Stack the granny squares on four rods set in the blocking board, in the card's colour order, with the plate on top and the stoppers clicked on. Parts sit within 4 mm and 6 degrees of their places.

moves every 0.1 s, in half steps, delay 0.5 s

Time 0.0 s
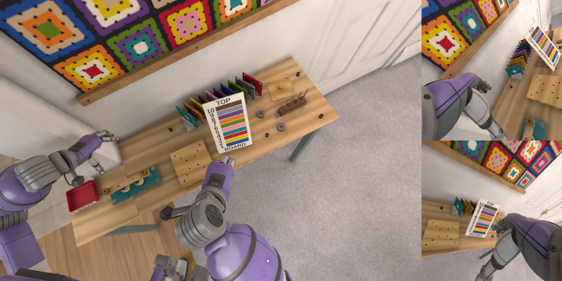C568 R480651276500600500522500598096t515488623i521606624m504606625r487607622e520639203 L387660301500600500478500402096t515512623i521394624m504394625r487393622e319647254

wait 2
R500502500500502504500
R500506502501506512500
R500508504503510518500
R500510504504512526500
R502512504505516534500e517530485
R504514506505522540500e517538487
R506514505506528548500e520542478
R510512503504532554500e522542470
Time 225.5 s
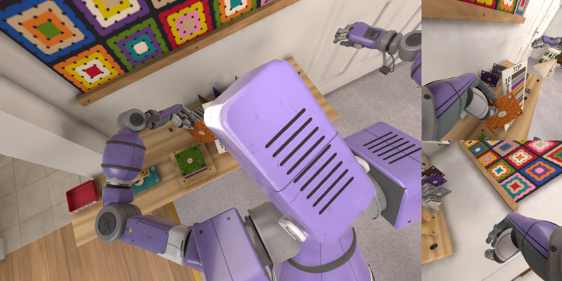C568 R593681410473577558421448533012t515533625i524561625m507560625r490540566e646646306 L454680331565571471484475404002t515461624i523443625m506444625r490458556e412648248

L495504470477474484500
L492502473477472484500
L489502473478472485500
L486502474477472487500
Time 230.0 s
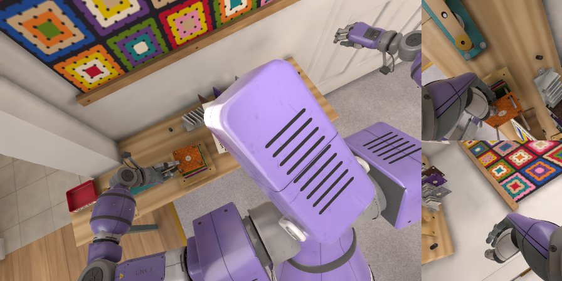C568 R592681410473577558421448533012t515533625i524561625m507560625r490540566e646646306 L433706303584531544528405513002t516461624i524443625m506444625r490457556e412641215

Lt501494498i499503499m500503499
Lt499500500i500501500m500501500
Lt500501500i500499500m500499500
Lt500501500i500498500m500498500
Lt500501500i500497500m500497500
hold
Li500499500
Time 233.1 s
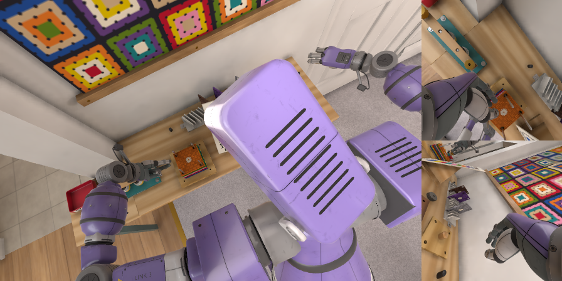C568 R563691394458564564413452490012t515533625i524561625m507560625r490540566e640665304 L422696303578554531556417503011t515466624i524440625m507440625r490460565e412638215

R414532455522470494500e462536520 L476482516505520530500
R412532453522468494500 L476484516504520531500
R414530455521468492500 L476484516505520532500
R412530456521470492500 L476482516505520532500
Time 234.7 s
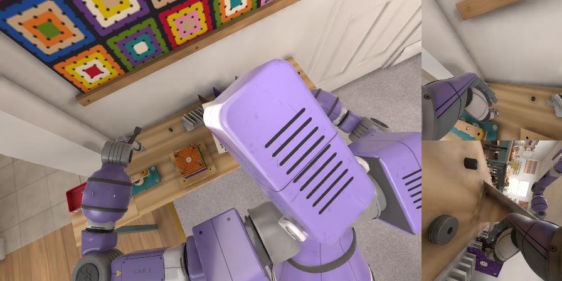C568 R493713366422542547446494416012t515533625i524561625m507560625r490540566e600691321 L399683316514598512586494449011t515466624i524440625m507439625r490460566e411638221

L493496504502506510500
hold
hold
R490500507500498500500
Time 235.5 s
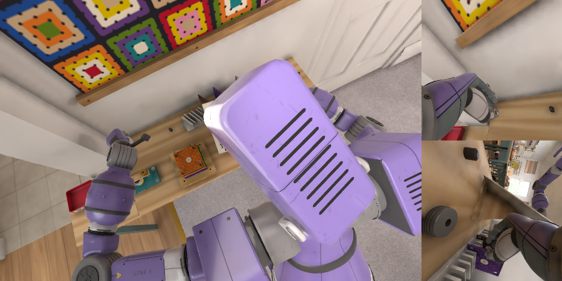C568 R492713367423542547446494416012t515533625i524561625m507560625r490540566e600691321 L393681319492598516575516436011t515466624i524440625m507439625r490460566e411638220

hold
R500500500
hold
Rt500504500i500497500m500497500
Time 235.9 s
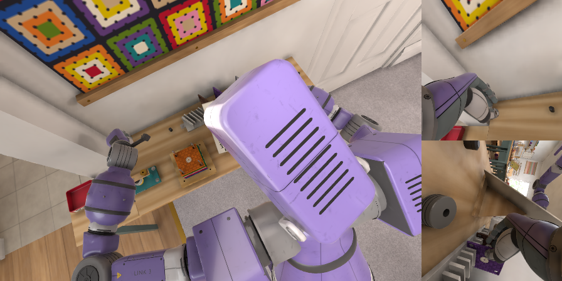C568 R489713370422542546447494416012t515533625i524561625m507560625r490540566e594691324 L393681319492599515575516436011t515466624i524440625m507439625r490460566e411638220

Rt500506500i500495500m500495500
Ri500495500m500495500
Rt500506500i500494500m500495500
Rt501504498i499498499m500498499
Rt501510496i498496498m499497498r500500498
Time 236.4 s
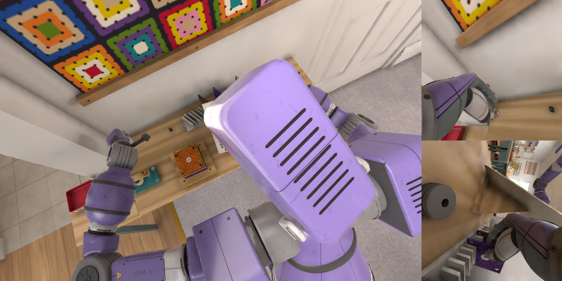C568 R487713370422542546447494416011t515534625i524560625m507559625r490540566e593691324 L394681319493599516575516436011t515466624i524440625m507439625r490460566e411638220

Rt502515494i498494497m499494496r500500497
Rt502515494i499493497
R500496500r500500497
R500482500t502514495r500500497
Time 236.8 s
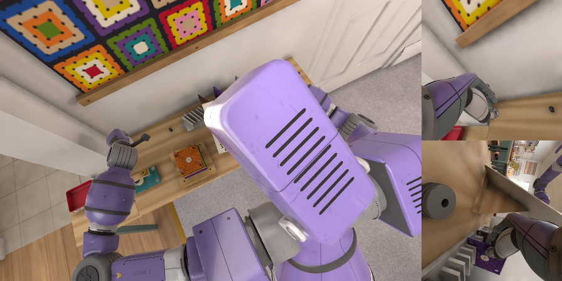C568 R488713370422542546447494416004t515537625i524556626m507556626r490540566e593691324 L394681319493598516575516436011t515466624i524440625m507439625r490460566e411638220

R500462500
R499432501r500500497
R499410504500496500500e512464534
R496400513506486497500r500501497
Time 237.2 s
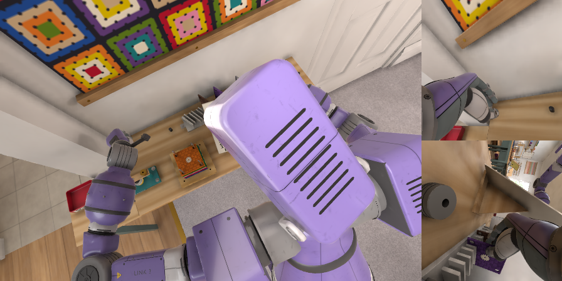C568 R488713370422542546447494416002t515539624i524556625m506556625r490540563e593691324 L394681319493599516575516436011t515466624i524440625m507439625r490460566e411638220

R494396521510476495500
R491392522514472494500
R488394510517470491500t501514495r500501499
R481398491522472491500
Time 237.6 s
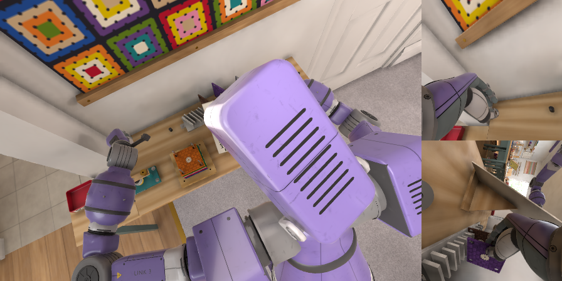C568 R487700371422542546447495415002t515539624i524556625m506556625r490540559e595686329 L394681319493599516575516436011t515466624i524440625m507439625r490460566e411638220

R476404472527476492500e469438539
R473418458531478493500m499493497r500501499
R474436451532482495500
R474458446534484499500
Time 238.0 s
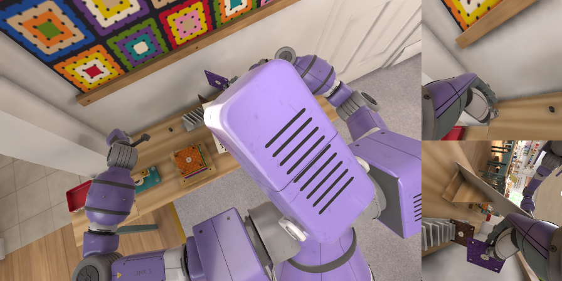C568 R485677374416542534465505407002t515539624i524556625m506556625r490541557e589674340 L394681319492598516575516436011t515466624i524440625m507439625r490460566e411638220

R476470444535484500500
R476480444535486500500
R477484443535486500500
R475492441534486502500
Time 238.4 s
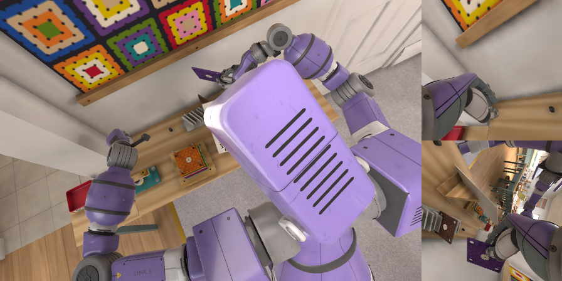C568 R480660366413540529481528406002t514539624i524556625m506556625r490543556e583663346 L394681319492599516575516436011t515466624i524440625m507439625r490460566e411638220

R477492443535484503500
R477496446534486502500
R480498445533486500500
R483500454527488501500
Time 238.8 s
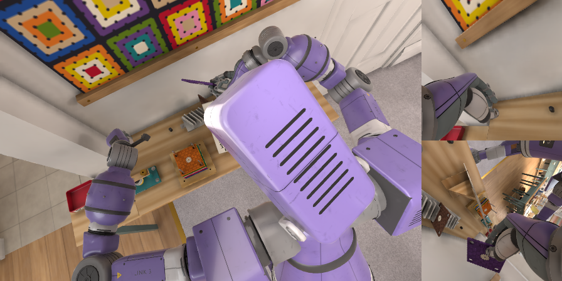C568 R475655354410532529491551415002t514539624i524556625m506556625r490543556e580661348 L394681319493599515575516436011t515466624i524440625m507439625r490460566e411638220

R486502462523490502500
R485508461523490502500
R483512460524488501500
R483518462521490501500
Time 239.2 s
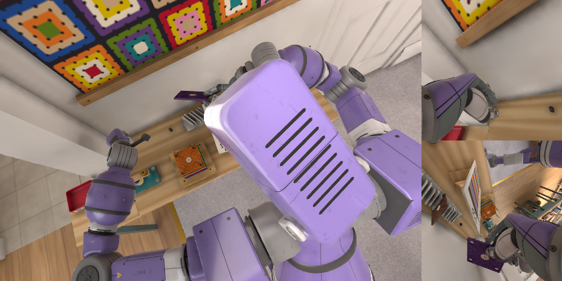C568 R470653342407524527498571430002t514539624i524556625m506556625r490543556e575659349 L394681319492599516575516436011t515466624i524440625m507439625r490460566e411638220

R485524467520490499500
R485536467524488501500
R480548462528486502500
R477560457531484502500
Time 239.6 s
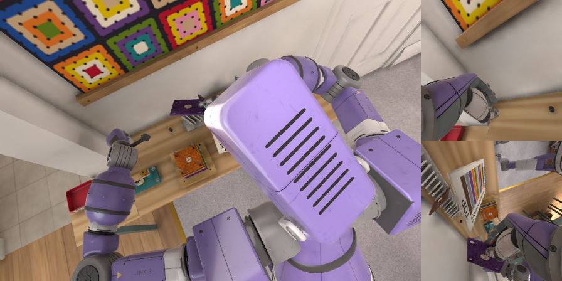C568 R466654333404518523502583444002t514539624i524556625m506556625r490543556e572659349 L394681319492599516575516436011t515466624i524440625m507439625r490460566e411638220

R475566457533484500500
R475570457535484500500
R476572458535484500500
R477578460533484500500
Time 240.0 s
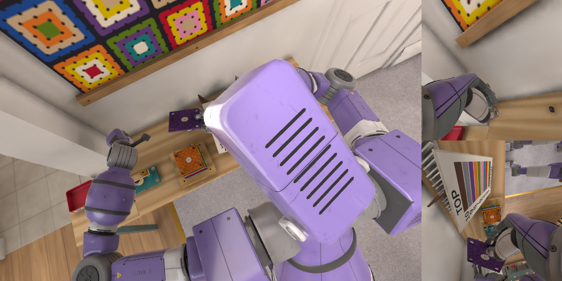C568 R463662325403514518506591460002t514539624i524556625m506556625r490543556e568661347 L394681319492599516575516436011t515466624i524440625m507439625r490460566e411638220

R480578465528484502500
R488568478518490501500
R495552490
R499528499
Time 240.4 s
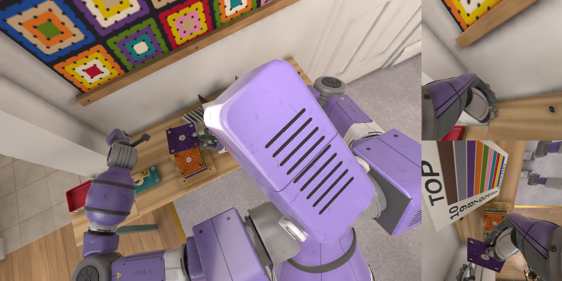C568 R457676316401510509509598485002t514539624i524556625m506556625r490543556e563667344 L393681319492599515575516436011t515466624i524440625m507439625r490460566e411638220

R500510500500500500500
hold
hold
hold
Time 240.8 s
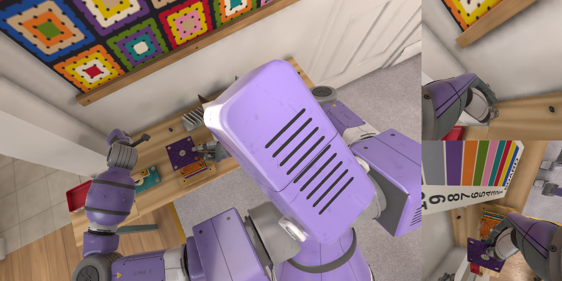C568 R454690311400508503508600500002t514539624i524556625m506556625r490543556e562673341 L394681319493599516575516436011t515466624i524440625m507439625r490460566e411638220

R500512503501500499500
R502524504500498497500
R502530504
R501526501501500499500
R500524500501500496500
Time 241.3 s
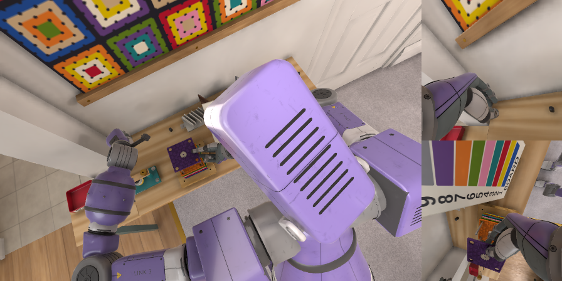C568 R454692311400508503508600500002t514539624i524556625m506556625r490543556e562674340 L394681319493598516575516436011t515466624i524440625m507439625r490460566e411638220

R500522500503500491500
R500518500507500484500
R500516500511500477500
R500514500511500477500
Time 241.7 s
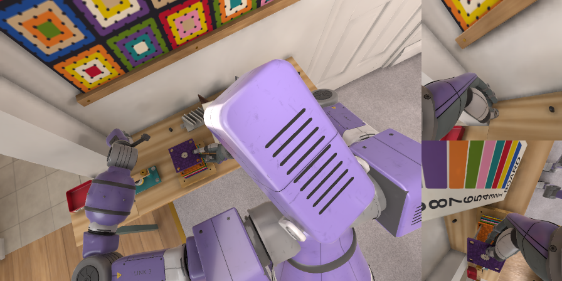C568 R454697311401510502510600500002t514539624i524556625m506556625r490543556e564676340 L394681319493599516575516436011t515466624i524440625m507439625r490460566e411638220

R500512500508500480500
R500508500505500486500
R500504500504500490500
R500502500
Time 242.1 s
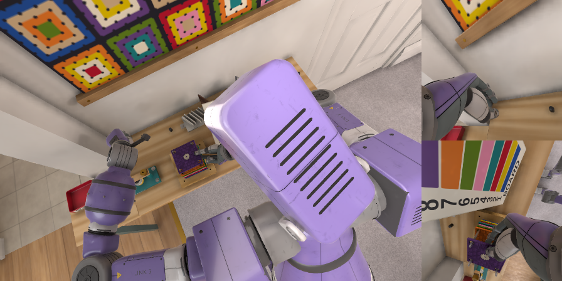C568 R454702311402520503520598505002t514539624i524556625m506556625r490543556e560674340 L394681319492599516575516436011t515466624i524440625m507439625r490460566e411638220

hold
hold
hold
hold
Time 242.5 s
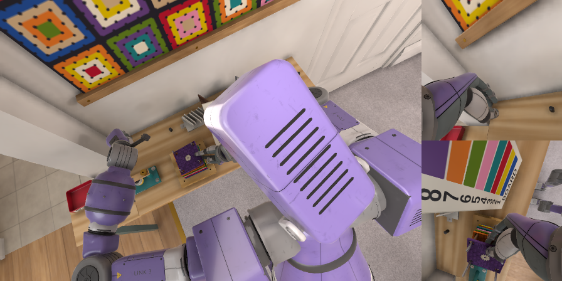C568 R454704311405531504531595509002t514539624i524556625m506556625r490543556e554671340 L393681319492599516575516436011t515466624i524440625m507439625r490460566e411638220

Rt501507498i499496499m500496498
Rt500499500i500499500m500499500
Ri500501500m500501500
Rt500499500i500502500m500502500
Rt500499500i500503500m500503500
Rt500498500i500503500
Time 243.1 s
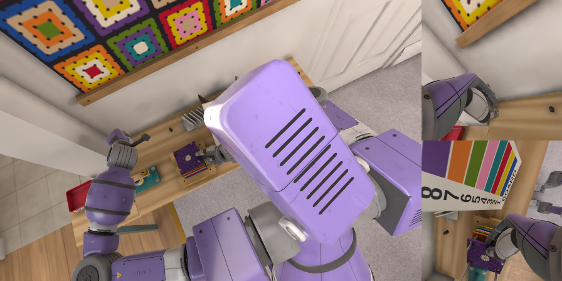C568 R454704311405532504532594510003t514538624i524556625m506556625r490543556e554671340 L394681319493599516575516436011t515466624i524440625m507439625r490460566e411638220

Rm500502500
Rr500499502
hold
Ri500499500
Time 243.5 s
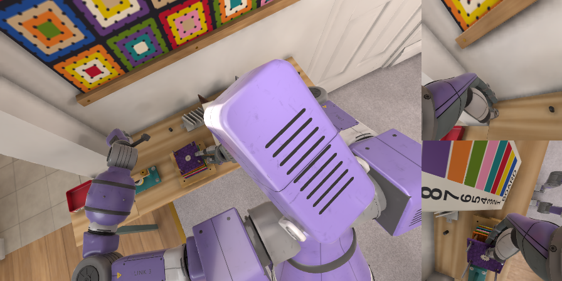C568 R454704311405532504532594510007t514536624i524558625m506558625r490543556e554671340 L394681319493599516575516436011t515466624i524440625m507439625r490460566e411638220

hold
hold
R511500505
R523498511
R523498511
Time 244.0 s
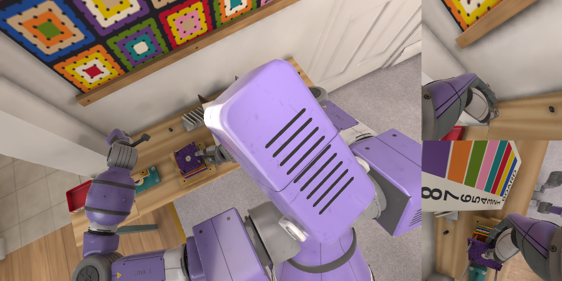C568 R454704311405532504532594510011t514534624i524560625m506560625r490542558e554671340 L394681319493598516575516436011t515466624i524440625m507439625r490460566e411638220

R517498508
R516498507
R520496508r500500501
R537488516493504502500t501499500i500501500r500499504e543502507
R555478524483510503500r500499505
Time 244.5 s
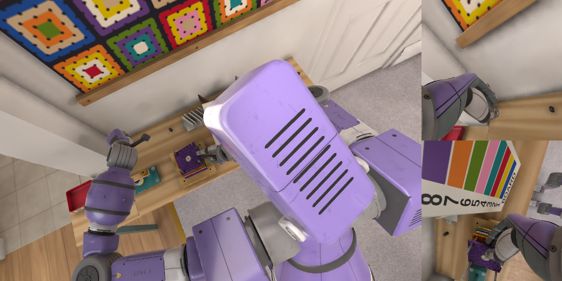C568 R457704313405532504532594510010t514534624i524559625m506560625r490542558e558670341 L394681319493598516575516436011t515466624i524440625m507439625r490460566e411638220

R563474529476516505500r500499505
R563474529471518508500r500499504
R560476529468520508500
R559476528468520508500r500500502
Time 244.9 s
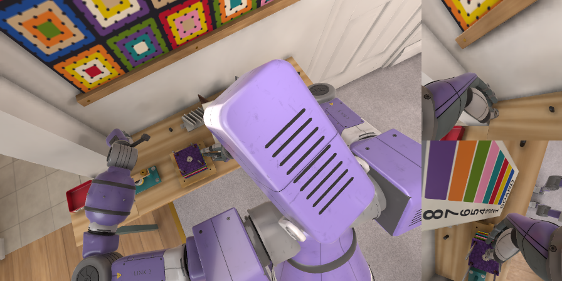C568 R463702315405531505532595508011t514534624i524559625m506560625r490542559e563670343 L393681319493599516575516436011t515466624i524440625m507439625r490460566e411638220

R557478526468520508500
R556480525468520508500
R555480527469520507500
R556480528468520508500
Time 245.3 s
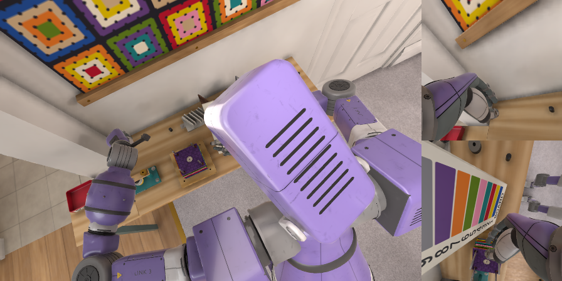C568 R475698321405529510527595488012t515534624i524560625m506560625r490540565e581669344 L394681319493598516575516436011t515466624i524440625m507439625r490460566e411638220

R558482529468520508500
R556484528469518507500
R556484528469518507500
R555484529468520508500
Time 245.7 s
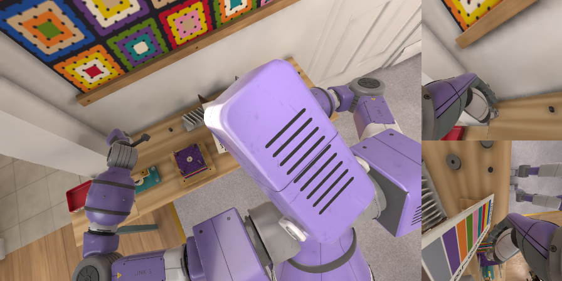C568 R487693326405527518518591462012t515534624i524560625m506560625r490540566e599666342 L394681319493598516575516436011t515466624i524440625m507439625r490460566e411638220

R553488534468520508500
R548494537468520508500
R537504537471518508500
R528512537475516506500
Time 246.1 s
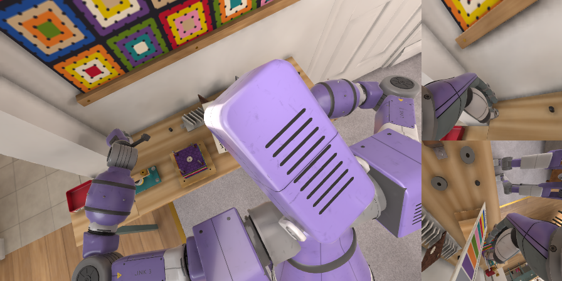C568 R499689333407527525507580440012t515534624i524560625m506560625r490540566e615660337 L394681319493598516575516436011t515466624i524440625m507439625r490460566e411638220

R520518535478514506500
R514522532479514505500
R515530536476516505500
R517538543472518507500
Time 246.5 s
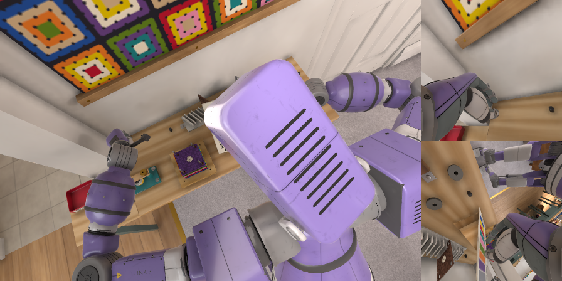C568 R510687340410528532492563423012t515534624i524560625m506560625r490540566e627655330 L394681319493598516575516436011t515466624i524440625m507439625r490460566e411638220

R517542549469520510500
R516544550469522510500
R516544548468522508500
R516544548468520508500
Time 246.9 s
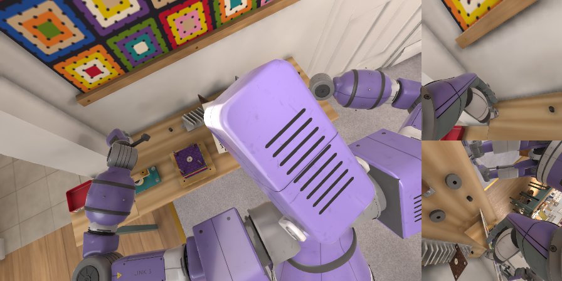C568 R515692349413531537479546414012t515534624i524560625m506560625r490540566e629656327 L393681319493598516575516436011t515466624i524440625m507439625r490460566e411638220

R514542549471520508500e484544491
R513544553471522508500e477554487
R503540555472520507500e467560488
R493532554476516505500e457558496
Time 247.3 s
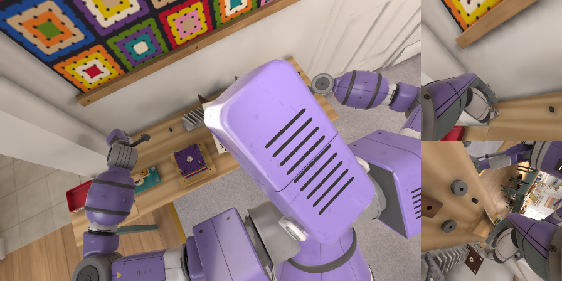C568 R518700358416534542465526410012t515534624i524560625m506560625r490540566e628661325 L394681319493598516575516436011t515466624i524440625m507439625r490460566e411638220

R480520542486510503500e455544504
R474508533
R479500519500502500500
hold
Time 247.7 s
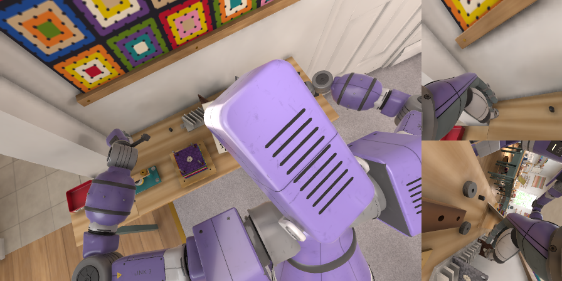C568 R521709369421539546451503413012t515534624i524560625m506560625r490540566e623672323 L394680319492598516575516436011t515466624i524440625m507439625r490460566e411638220

hold
hold
hold
hold
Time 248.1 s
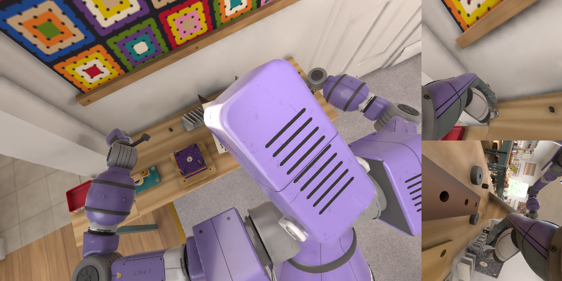C568 R517713378422542547446494416012t515534624i524560625m506560625r490540566e615678325 L393681319492599516575516436011t515466624i524440625m507439625r490460566e411638220

R490500507500498500500
R482500516
R478500518
R479498516
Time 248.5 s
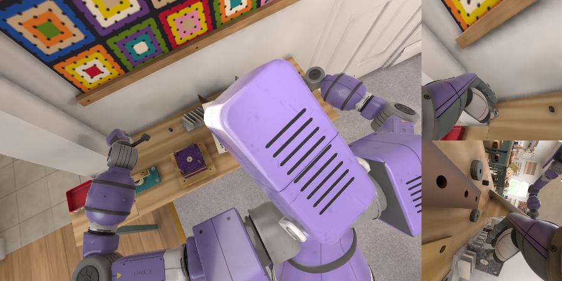C568 R517713378423542547446494416012t515534624i524560625m506560625r490540566e615678325 L394681319493599516575516436011t515466624i524440625m507439625r490460566e411638220

R489500509
hold
hold
R500500500
